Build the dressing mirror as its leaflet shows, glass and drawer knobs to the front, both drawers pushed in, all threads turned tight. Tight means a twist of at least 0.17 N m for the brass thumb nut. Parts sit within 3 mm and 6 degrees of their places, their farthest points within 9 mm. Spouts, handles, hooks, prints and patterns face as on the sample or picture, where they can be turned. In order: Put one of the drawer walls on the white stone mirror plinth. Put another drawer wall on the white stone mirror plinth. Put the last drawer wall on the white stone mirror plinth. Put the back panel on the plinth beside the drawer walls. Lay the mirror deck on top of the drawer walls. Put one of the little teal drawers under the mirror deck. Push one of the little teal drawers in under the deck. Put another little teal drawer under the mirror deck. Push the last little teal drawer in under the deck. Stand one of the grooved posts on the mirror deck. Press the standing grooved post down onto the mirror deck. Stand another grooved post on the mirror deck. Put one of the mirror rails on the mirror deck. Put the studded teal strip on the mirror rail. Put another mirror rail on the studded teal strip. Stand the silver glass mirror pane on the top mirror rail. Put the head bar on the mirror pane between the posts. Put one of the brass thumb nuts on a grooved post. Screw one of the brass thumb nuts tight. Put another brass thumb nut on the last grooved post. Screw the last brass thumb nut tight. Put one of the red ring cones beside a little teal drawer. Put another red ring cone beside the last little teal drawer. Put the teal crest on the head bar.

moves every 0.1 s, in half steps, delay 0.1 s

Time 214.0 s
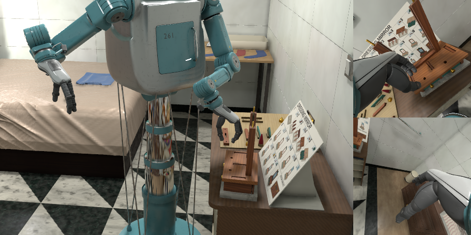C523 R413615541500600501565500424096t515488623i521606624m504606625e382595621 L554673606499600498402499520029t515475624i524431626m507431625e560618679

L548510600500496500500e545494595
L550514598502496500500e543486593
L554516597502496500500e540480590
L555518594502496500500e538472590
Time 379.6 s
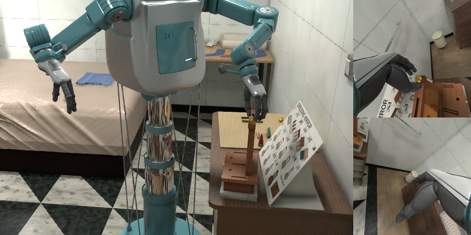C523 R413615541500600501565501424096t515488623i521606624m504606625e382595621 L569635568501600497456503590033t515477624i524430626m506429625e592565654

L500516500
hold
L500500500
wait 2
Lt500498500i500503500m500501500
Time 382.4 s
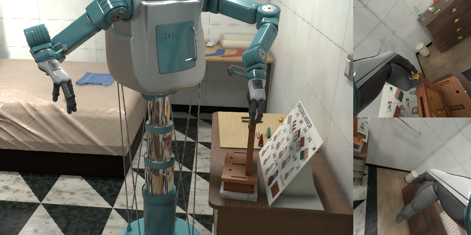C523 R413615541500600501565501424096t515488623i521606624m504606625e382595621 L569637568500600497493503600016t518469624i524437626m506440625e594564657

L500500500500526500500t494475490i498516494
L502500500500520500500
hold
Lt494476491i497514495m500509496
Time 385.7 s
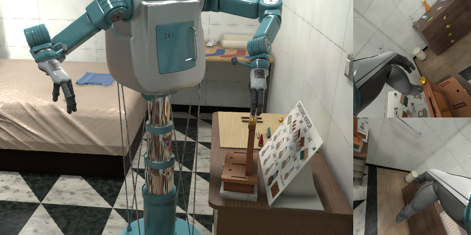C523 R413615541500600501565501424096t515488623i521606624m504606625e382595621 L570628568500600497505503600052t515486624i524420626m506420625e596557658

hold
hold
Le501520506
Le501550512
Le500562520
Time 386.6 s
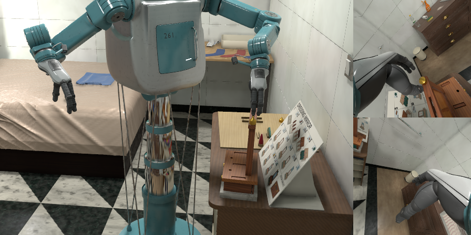C523 R413615541500600501565501424096t515488623i521606624m504606625e382595621 L570628568499600497504503600052t515487624i524420626m506420625e595572662

Le473564508
Le468562505
Le462560502
Le457558499
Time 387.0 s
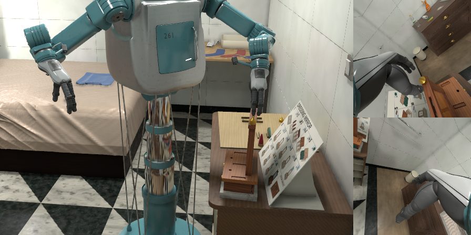C523 R413615541500600501565501424096t515488623i521606624m504606625e382595621 L570628568499600497505503600052t515487624i524420626m506420625e590586664

Le453554498
Le450550495
Le445546491
Le458534493
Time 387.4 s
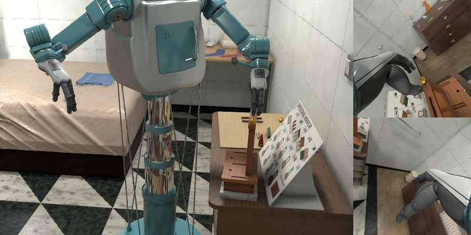C523 R413615541500600501565501424096t515488623i521606624m504606625e382595621 L570628568499600497505503600052t515487624i524420626m506420625e580597664

hold
hold
hold
L507490513500498500500
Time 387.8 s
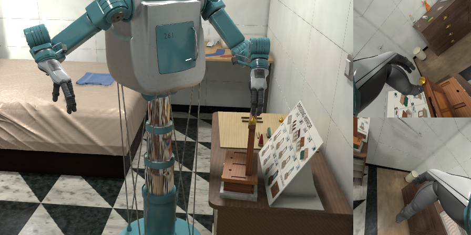C523 R413615541500600501565501424096t515488623i521606624m504606625e382595621 L570628568499600497505503600052t515487624i524420626m506420625e575601663

L516484527500494500500e522498524
L528488555500490500500
L540500581502486500500
L545512597500482500500
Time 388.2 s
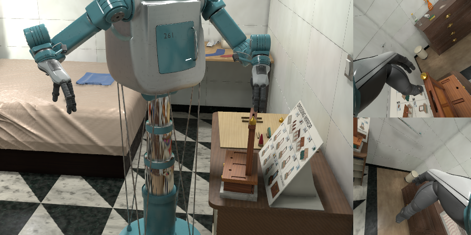C523 R413615541500600501565501424096t515488623i521606624m504606625e382595621 L574626577500600496499504600052t515487624i524420626m506420625e580603672

L546522600500478502500
L544530599502476502500
L543532597502476500500
L543534597502474500500
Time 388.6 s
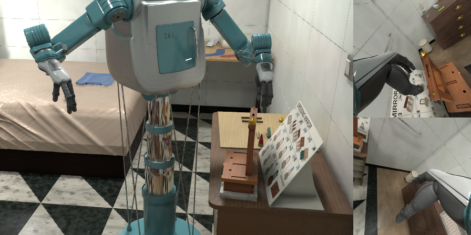C523 R413615541500600501565500424096t515488623i521606624m504606625e382595621 L582630595500600497485503599052t515487624i524420626m506420625e582607689

L543536597502472502500
L541538595500472502500
L541538595500470500500
L541538595502468500500
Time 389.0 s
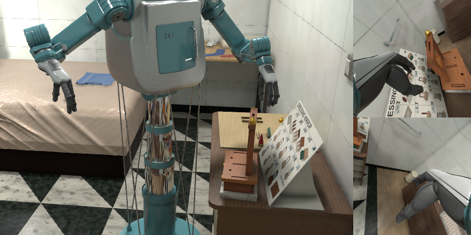C523 R413615541500600501565500424096t515488623i521606624m504606625e382595621 L592638619500600497463503593052t515487624i524420626m506420625e580608716

L543538597502468500500
L543538597502468500500
L543540595500466500500
L541540595500466500500
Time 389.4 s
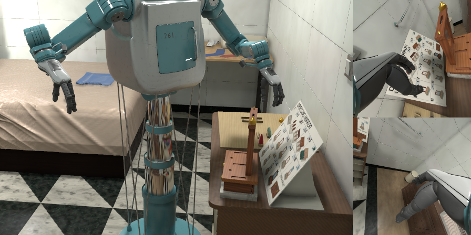C523 R413615541500600501565500424096t515488623i521606624m504606625e382595621 L600645637500600498445502583052t515487624i524420626m506420625e576605730

L541540595502464500500
L541540595502464500500
L543540595502464500500
L543542595502462500500
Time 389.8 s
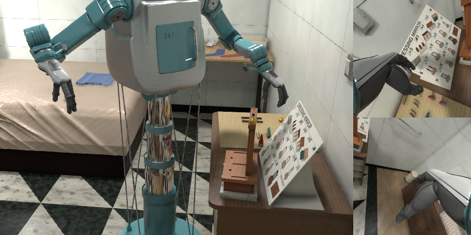C523 R413615541500600501565500424096t515488623i521606624m504606625e382595621 L609654657501600498425502566052t515487624i524420626m506420625e569601744

L541542594500462500500
L541540594500462500500
L540540592502462500500
L540540590502462500500
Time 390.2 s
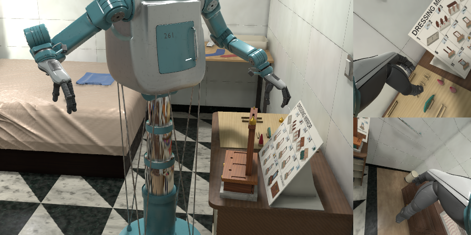C523 R413615541500600501565500424096t515488623i521606624m504606625e382595621 L619663680501600498408502540052t515487624i524420626m506420625e557600752

L539540588502462500500
L537540586502462500500
L537538584500460500500
L538538582500460500500
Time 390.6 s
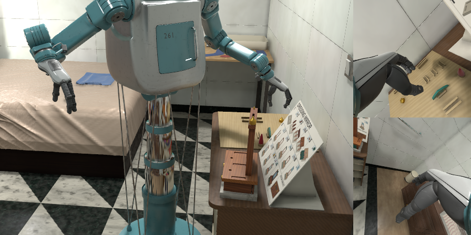C523 R413615541500600501565500424096t515488623i521606624m504606625e382595621 L626671697501600499401501516052t515487624i524420626m506420625e552602752

L538538580502462500500
L536538580502462500500e502514483
L535538578500462500500
L535538576502462500500
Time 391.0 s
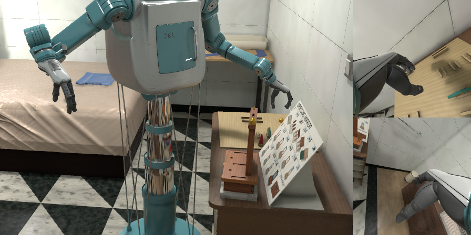C523 R413615541500600501565501424096t515488623i521606624m504606625e382595621 L634679714501600499401501488052t515487624i524420626m506420625e550606748

L535538574502462500500
L534538572500462500500
L532540571500462500500
L528542562502464500500
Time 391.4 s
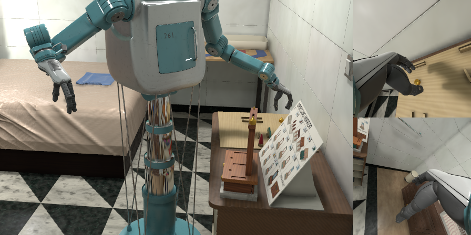C523 R413615541500600501565501424096t515488623i521606624m504606625e382595621 L642688732501600499410500457052t515487624i524420626m506420625e556610740

L523540548502470500500
L514534526502482500500
L504526509
L500516500
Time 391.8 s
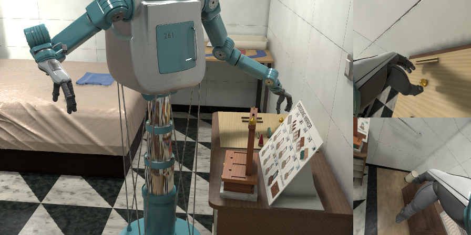C523 R414615541500600501565501424096t515488623i521606624m504606625e382595621 L646696741500600500419500442052t515487624i524420626m506420625e562612732

hold
L500500500
hold
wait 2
L498518500t500493500i500505500m500506500
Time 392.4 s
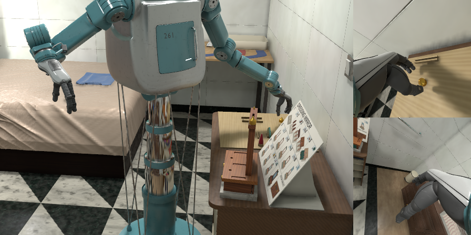C523 R413615541500600501565501424096t515488623i521606624m504606625e382595621 L646698741501600500419501442052t515487624i524420626m506420625e563612732

L496534501t500488500i500511500m500511500
L498540498498502500500t500488500i500512500m500512500
L500534498t500489500i500513500m500512500
L500522500i500506500m500505500
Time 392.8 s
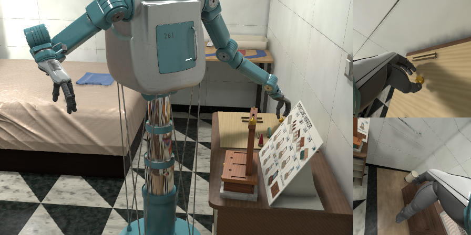C523 R413615541500600501565501424096t515488623i521606624m504606625e382595621 L645704741500600500418500442029t516475625i524431626m506431625e567613726

L500512500t500497499i500503499m500502499
L500508502t500501500i500503500m500503500
Lt500499500m500502500
L500504500t500494498i500504499m500503499
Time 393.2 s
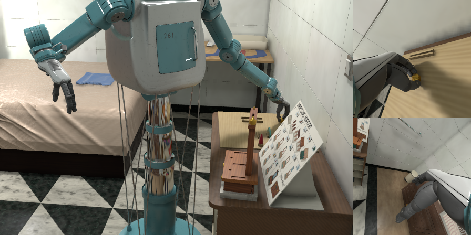C523 R413615541500600501565501424096t515488623i521606624m504606625e382595621 L645707741500600499418500443021t515472624i524436625m506435625e569613724

Lt501489497i499504498m500503498
Lt501489497
L500500500i499505499m500504499
hold
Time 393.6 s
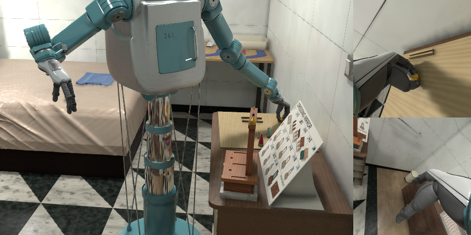C523 R413615541500600501565501424096t515488623i521606624m504606625e382595621 L645707741500600500418500443018t516470624i524437625m506437625e569612724

hold
hold
L500500500
hold
hold
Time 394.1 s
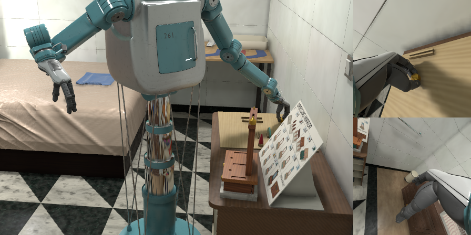C523 R413615541500600501565501424096t515488623i521606624m504606625e382595621 L645707741500600500418500442018t516470624i524437626m506437625e569612724

L500486500
L500470498
L492458483500504502500
L486452462500510502500
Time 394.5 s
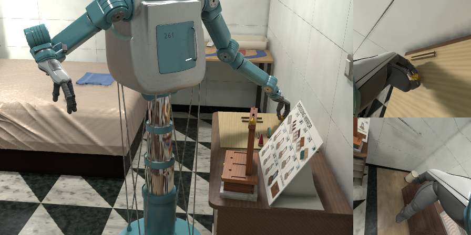C523 R414615541500600501565501424096t515488623i521606624m504606625e382595621 L645703740500600500418500443018t516470624i524437626m506437625e566613727

L474450438500514500500e449502538
L466450419500516500500e449504529
L464450410500518500500e455506520
L463452406498520500500e463506510
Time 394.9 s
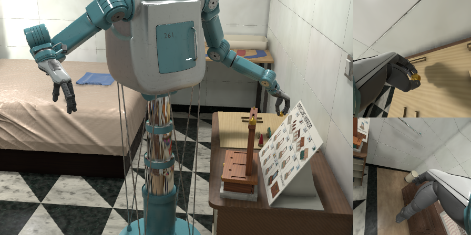C523 R413615541500600501565501424096t515488623i521606624m504606625e382595621 L639692726500600500413500451018t516470624i524437626m506437625e555614735

L464454408498520500500e470506504
L464456408500518500500e477506499
L462456408500518500500
L460454408498518500500
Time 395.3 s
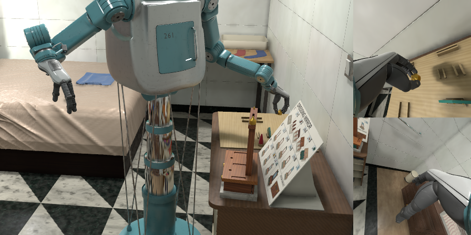C523 R413615541500600501565501424096t515488623i521606624m504606625e382595621 L631683707500600500407500464018t516470624i524437626m506437625e548615736

L458454411498518500500
L458454411500518500500
L458456409500518500500e500510480
L458454411500518500500e504510479
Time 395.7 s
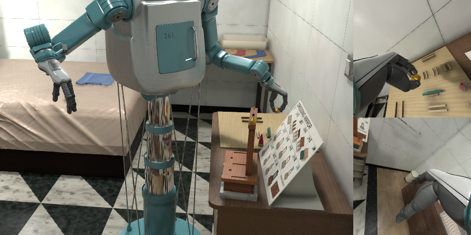C523 R413615541500600501565501424096t515488623i521606624m504606625e382595621 L621672685500600500402500478018t516470624i524437626m506437625e545618732

L456454411498518502500e504512472
L457454413498518502500e505512466
L457454413500518500500e508512461
L455452414500518500500
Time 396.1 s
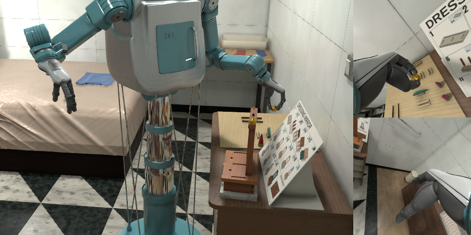C523 R413615541500600501565501424096t515488623i521606624m504606625e382595621 L612662666500600500400500491018t516470624i524437626m506437625e546620725

L453452414500518500500
L453452414500518500500
L453450414500518500500
L453450416500518502500
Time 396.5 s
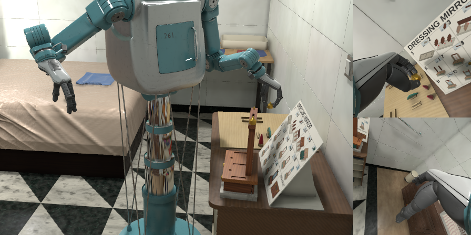C523 R413615541500600501565501424096t515488623i521606624m504606625e382595621 L602651648501600500400501505018t516470624i524437626m506437625e548623713

L453450416500518502500e514506433
L453450416498518500500e514502432
L451450416498518500500e511498428
L449450417500518500500
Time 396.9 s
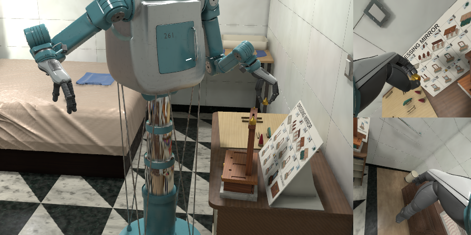C523 R414615541500600501565501424096t515488623i521606624m504606625e382595621 L592641630500600500402500518018t516470624i524437626m506437625e550624699

L452450418500518500500
L452450418500518502500
L452454422500516502500
L456460430498516500500
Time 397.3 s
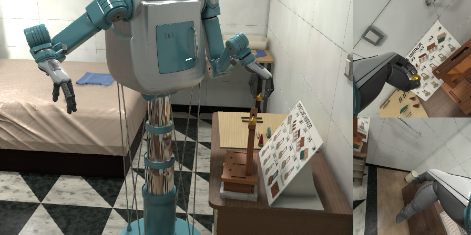C523 R413615541500600501565501424096t515488623i521606624m504606625e382595621 L582630613500600500405500530018t516470624i524437626m506437625e550621681

L466476446498512500500
L478492464500508500500
L490508484
L497518495498502500500
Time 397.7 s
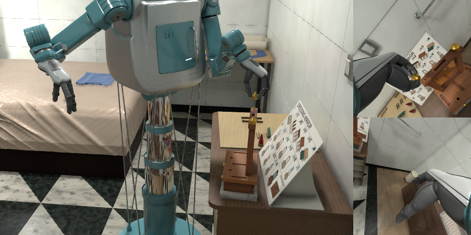C523 R413615541500600501565501424096t515488623i521606624m504606625e382595621 L577627604500600500407500536018t516470624i524437626m506437625e549619674

L500516500
hold
hold
hold
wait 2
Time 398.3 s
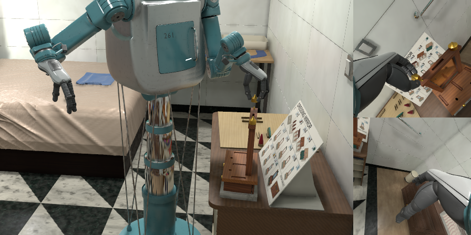C523 R413615541500600501565501424096t515488623i521606624m504606625e382595621 L577630604500600499407500537018t516470624i524437626m506437625e549620676

hold
hold
L500500502
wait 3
L500508498502500500500
L501516496
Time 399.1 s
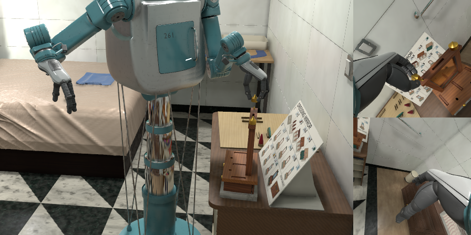C523 R413615541500600501565501424096t515488623i521606624m504606625e382595621 L577630604500600499407500537018t516470624i524437626m506437625e548620676

L501522496t501492498i499506498m500504498
L500522498
L500518500
L500514500
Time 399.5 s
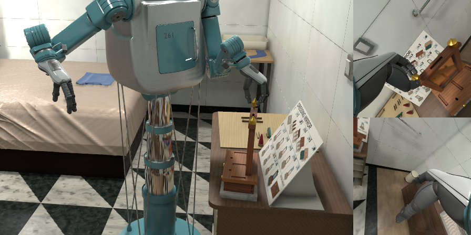C523 R413615541500600501565501424096t515488623i521606624m504606625e382595621 L577634604500600500407500537018t516470624i524438625m506437625e548620677

L500512500
L500510500e507500505
hold
hold
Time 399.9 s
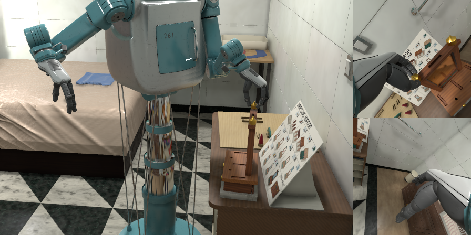C523 R413615541500600501565501424096t515488623i521606624m504606625e382595621 L577637604500600500407500537018t516471624i524438625m506437625e548621678

hold
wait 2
L498498500499500496500
L498496502498502492500
hold
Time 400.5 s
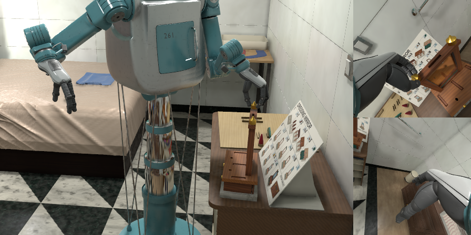C523 R413615541500600501565501424096t515488623i521606624m504606625e382595621 L577636604502600500407502537018t516471624i524438625m506437625e548621678

L500498500498504498500
L502498500498506500500
L502498500500508500500
L500498500500516500500
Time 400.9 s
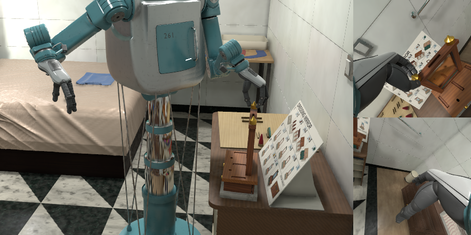C523 R413615541500600501565501424096t515488623i521606624m504606625e382595621 L577636604503600499408503540018t516471624i524438625m506437625e549621680

L498498500500528500500
L500500500500550498500e569492542
L500500502500570500500e595482559
L501500504500584502500
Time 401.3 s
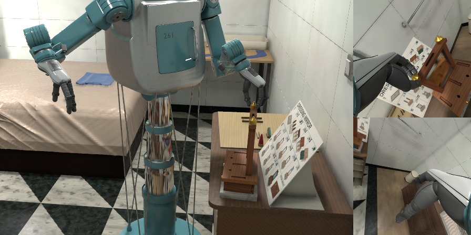C523 R413615541500600501565500424096t515488623i521606624m504606625e382595621 L576636604504600498423504564018t516471624i524438625m506437625e555621685

L498500502500588502500
L498500500500590500500
L498500500500590500500t499490498
L502500502498590502500
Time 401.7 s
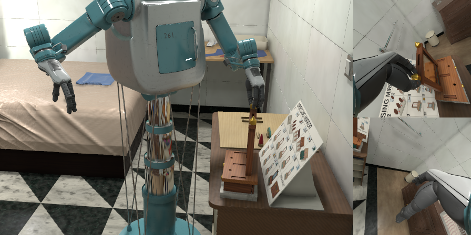C523 R413615541500600501565501424096t515488623i521606624m504606625e382595621 L576636604502600498484503599018t516470624i524437625m506437625e576613697

L502500500498590502500
L502500500500588502500
L502500500500586502500
L502500500500588502500
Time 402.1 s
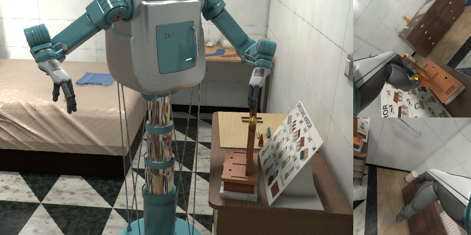C523 R413615541500600501565501424096t515488623i521606624m504606625e382595621 L576637604499600498547503588018t516470624i524437625m506437625e587604695

L502500500500588500500
L500500498500588500500
L498500498500590502500
L500500498500590502500
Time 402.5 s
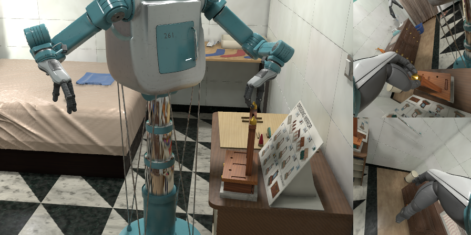C523 R414615541500600501565501424096t515488623i521606624m504606625e382595621 L576637604497600499591503542018t516470624i524437625m506437625e590596680

L500500498500586500500
L500498500500564500500
L500498500500540500500
L500500500500530500500
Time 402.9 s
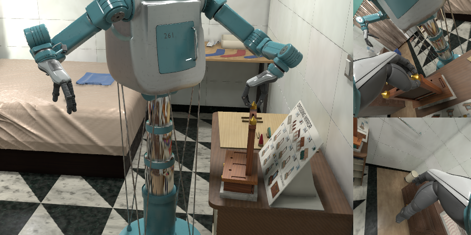C523 R413615541500600501565501424096t515488623i521606624m504606625e382595621 L576636604496600501600504496018t516470624i524437625m506437625e588590667

L500500500500528498500
L500500498500526500500
L500500498500526500500e499478478
L500500500500528500500
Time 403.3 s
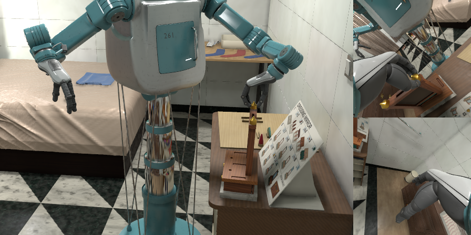C523 R413615541500600501565501424096t515488623i521606624m504606625e382595621 L576637604496600501597504476018t516470624i524437625m506437625e587587661

L500498500500528500500e499474478
L500498500500518500500
hold
hold
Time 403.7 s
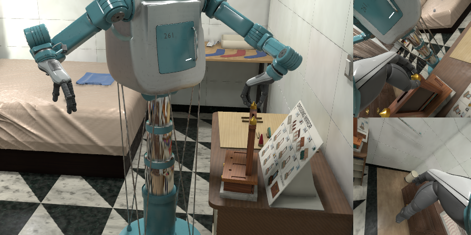C523 R413615541500600501565501424096t515488623i521606624m504606625e382595621 L576636604497600502593503463018t516470624i524437625m506437625e587584658

L500500500500488500500t500493498i499505498m500503499
L500500498500472500500t500498500i500502500m500501500
L500500498500450500500t500501500i500499500m500499500
L500500498500430500500t500501500i500499500m500499500
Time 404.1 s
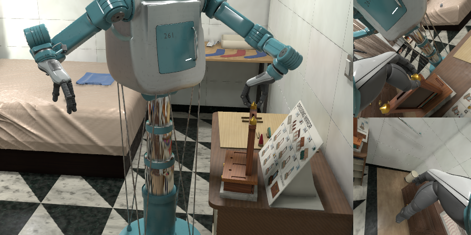C523 R413615541500600501565501424096t515488623i521606624m504606625e382595621 L576636603497600501598503482020t515471625i524437626m506436625e589586663

L500500500500418500500t501502500i500498500m500498500
L500502502498414500500t501502500i500498500m500497500e525528589
L500502502498412500500t501503500i500496500m500497500
L500500500500412500500
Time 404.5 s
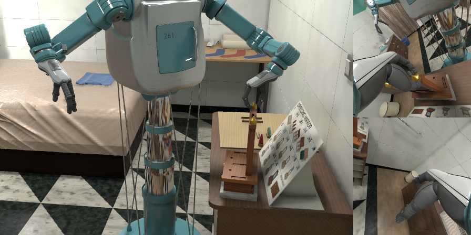C523 R413615541500600501565501424096t515488623i521606624m504606625e382595621 L576637603498600499594502535025t516473625i524434625m506434625e593591676

L500500500500416502500t499502500i500497500m500498500
L498500500498420502500
L498500502498424500500
L500498502500428500500
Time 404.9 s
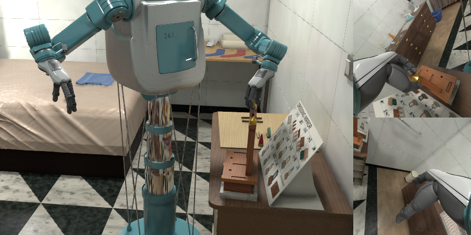C523 R413615541500600501565501424096t515488623i521606624m504606625e382595621 L576637603498600498557503582030t515476625i524431625m506431625e594595692

L500500500500430500500
L498500498500428500500
L498500498500424500500
L500500500500420500500
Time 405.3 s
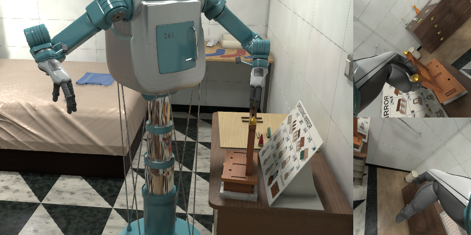C523 R413615541500600501565501424096t515488623i521606624m504606625e382595621 L576636603500600497501503600030t515476625i524431626m506431625e589601699

L500500500498416500500
L500502500500412500500
L500502498500414500500
L500500498500420498500
